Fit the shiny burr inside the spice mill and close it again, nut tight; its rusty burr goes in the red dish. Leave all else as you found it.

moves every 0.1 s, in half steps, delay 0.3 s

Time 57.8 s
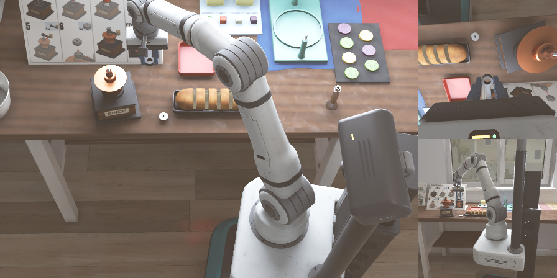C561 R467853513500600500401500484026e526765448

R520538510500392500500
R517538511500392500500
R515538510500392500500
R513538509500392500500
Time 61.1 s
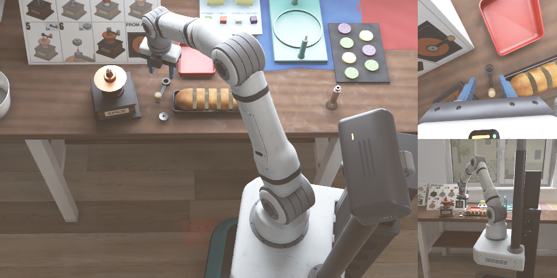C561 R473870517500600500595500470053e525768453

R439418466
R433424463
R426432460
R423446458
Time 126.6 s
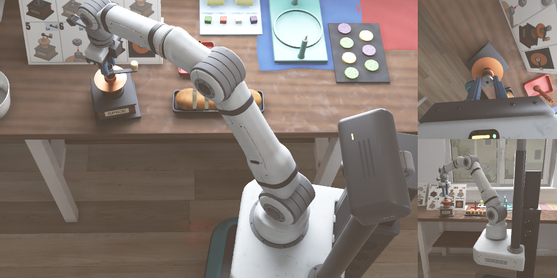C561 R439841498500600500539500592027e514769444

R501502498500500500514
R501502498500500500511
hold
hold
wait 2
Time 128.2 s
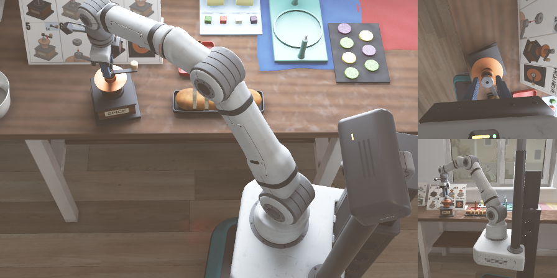C561 R439841498500600500496500600038e514769444

R500500500498388499500
R500500500500388500500
R502500501499386502500
R502498501500386500500
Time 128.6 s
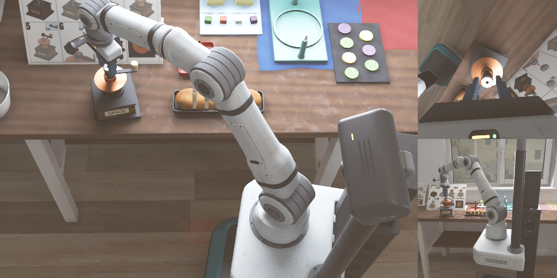C561 R439841498500600500426500567038e514769444

R500500500500388500500
R499500497500388500500
R501500498500388500500
R502498501500386500500
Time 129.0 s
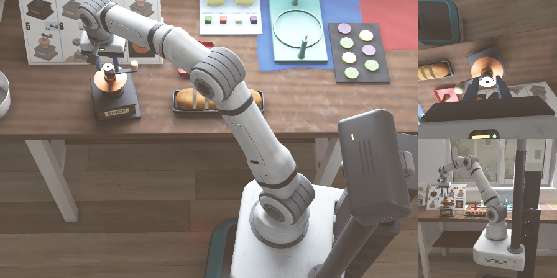C561 R440841498500600500400500493038e514769444

R500498500500386500500
R500500500500388500500
R500500500500388500500
R500500500500388500500
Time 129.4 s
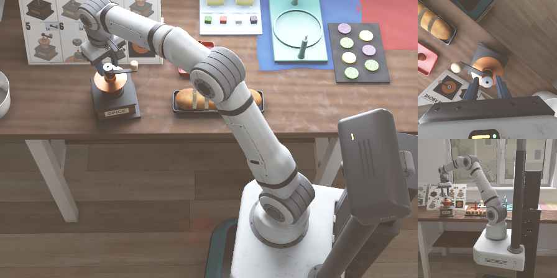C561 R439841498500600500436500423038e514769443

R500500500500388500500
R500500500500388500500
R500500500500386500500
R502500501500386500500
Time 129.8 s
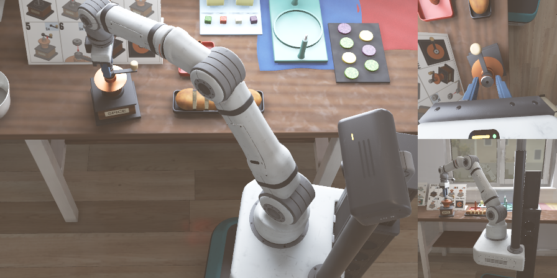C561 R439841498500600500510500401038e514769443

R502500501500388500500
R500498500500396500500
R500498500500432500500
R500500500500472500500
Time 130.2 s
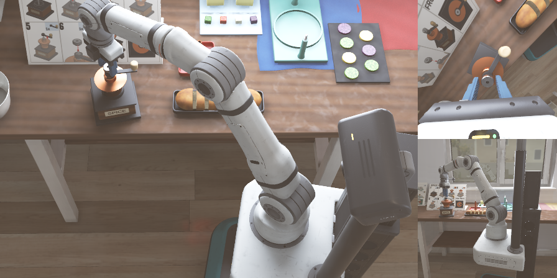C561 R439841498500600500579500438038e514769444

hold
hold
R500500500500500500462
hold
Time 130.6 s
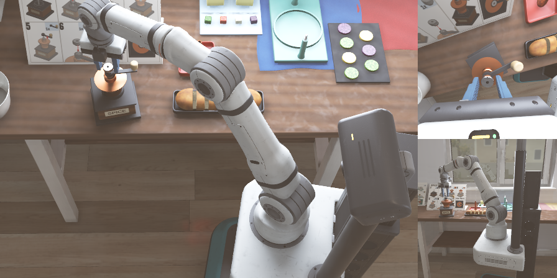C561 R439841498500600500599500484038e514769444

hold
hold
hold
hold
R500498500500508500500
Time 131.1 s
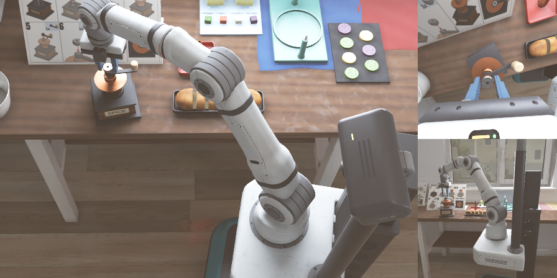C561 R439841498500600500599500484027e514769444

R500498500500546500500
R500498500500588500500
R500498500500612500500
R500498500500616500500
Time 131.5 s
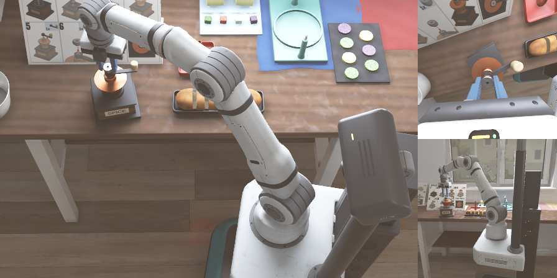C561 R439841498500600500598500479026e514769444

R500498500500616500500
R500498500500616500500
R500498500500616500500
R500498500501616498500
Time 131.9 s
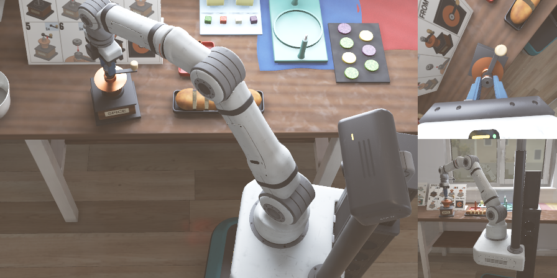C561 R440841498500600500555500417026e514769444

R500498500501618498500
R500498500500618500500
R500498500500616500500
R499498502500616500500
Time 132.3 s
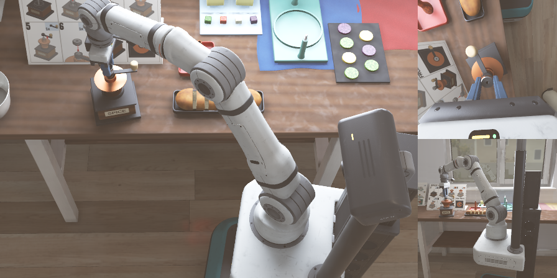C561 R440841498500600500477500403026e514769444

R499498502502616501500
R499498502502616501500
R499498502500616500500
R499498502501616498500
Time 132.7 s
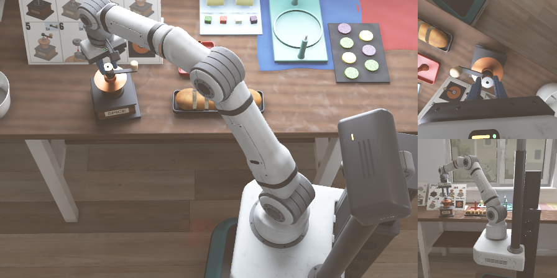C561 R439841498500600500412500452026e514769444

R499498502501616498500
R500498500501616498500
R500498500500618500500
R500498500501618498500
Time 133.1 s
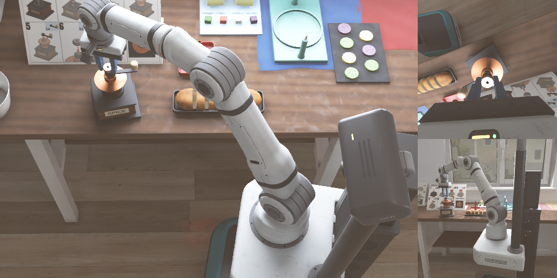C561 R439841498500600500405500531026e514769444

R500498500501616498500
R500498500500616500500
R500498500500616500500
R500498500500610500500
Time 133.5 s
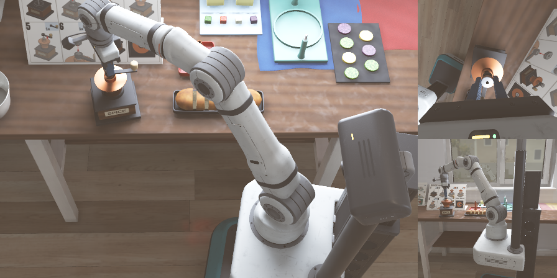C561 R439841498500600500459500591026e514769444

R500498500500570500500
R500498500500528500514
R500496500500504500512
hold
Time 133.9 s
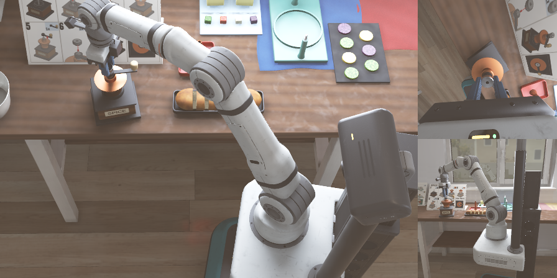C561 R439842498500600500535500594026e514769444

R500500500500500500500
hold
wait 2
R502502501500484500500
R502504501500462500500
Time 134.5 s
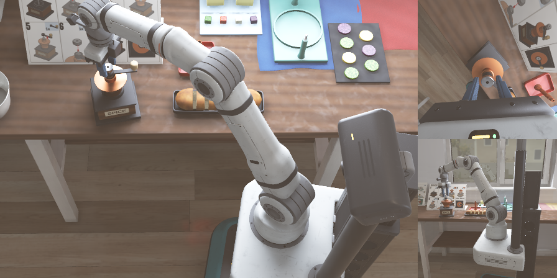C561 R439841498500600500540500592038e514769444

R500502500500430500500
R501500498500404500500
R501500498500390500500
R500500500500388500500
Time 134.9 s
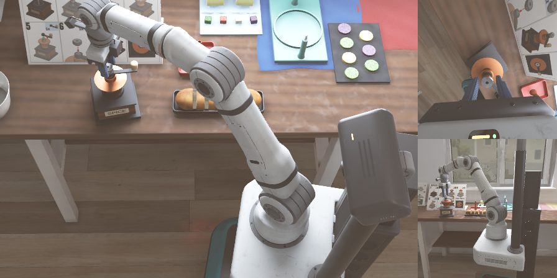C561 R439842498500600500523500597038e514769444

R500500500500388500500
R500500500500388500500
R500498500500388500500
R500498500498388499500
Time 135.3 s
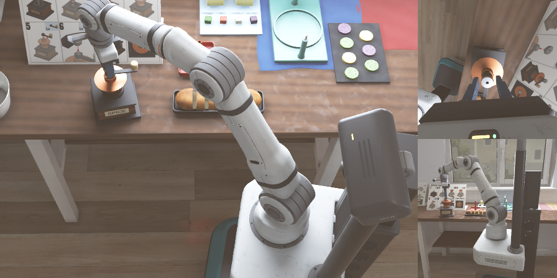C561 R439842498500600500449500586038e513769444

R500500500498386499500
R502500501499386502500
R502500501499388502500
R500498500500388500500
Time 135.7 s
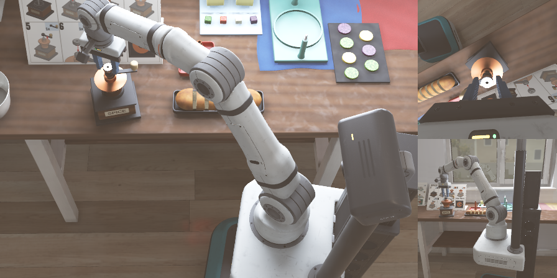C561 R439842498501600500403501523038e513769444

R500500500500388500500
R500500500500388500500
R503498499500388500500
R500500500500386500500
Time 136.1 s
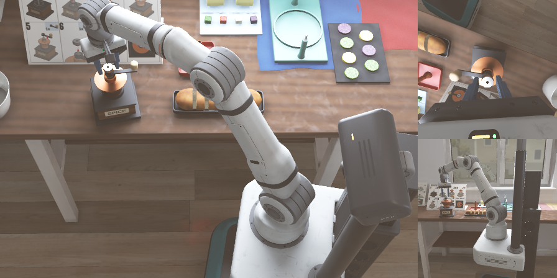C561 R439842498500600500416500446038e514769444

R500500500500386500500
R500500500500388500500
R500498500500388500500
R500500500500388500500
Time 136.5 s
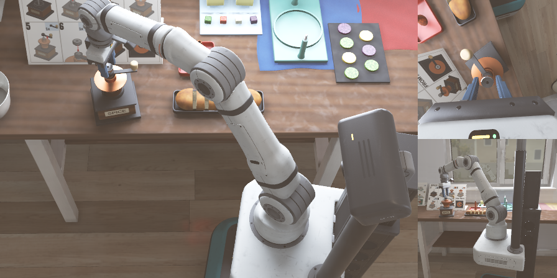C561 R439842498500600500480500402038e514769444

R500500500500386500500
R500500500500386500500
R500498500500388500500
R500500500500396500500
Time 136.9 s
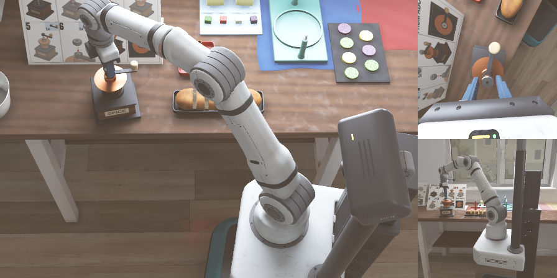C561 R439842498500600500556500417038e514769444

R500500500500432500500
R501500498500472500500
hold
hold
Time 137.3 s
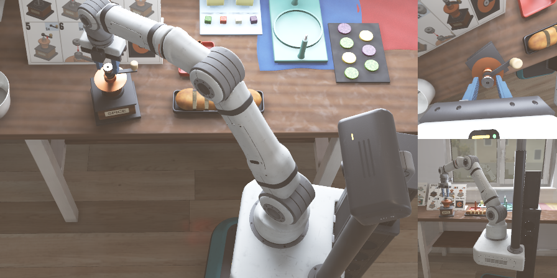C561 R439842498500600500598500479038e513769444

hold
R500500500500500500462
hold
hold
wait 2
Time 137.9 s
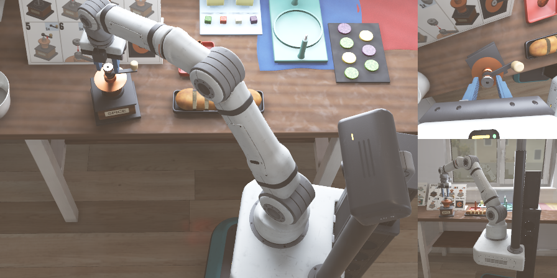C561 R439842498500600500599500484038e514769444

hold
R500498500500524500500
R500498500500568500500
R500498500500604500500
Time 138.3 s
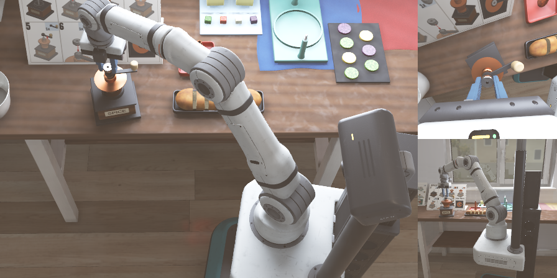C561 R439842498500600500599500484026e514769444

R500498500500616500500
R500498500500616500500
R500498500500616500500
R500498500500616500500
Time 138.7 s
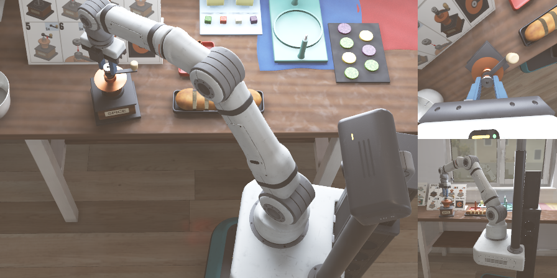C561 R439842498500600500584500446026e514769444

R500498500500616500500
R500498500501616498500
R500498500501616498500
R500498500500616500500
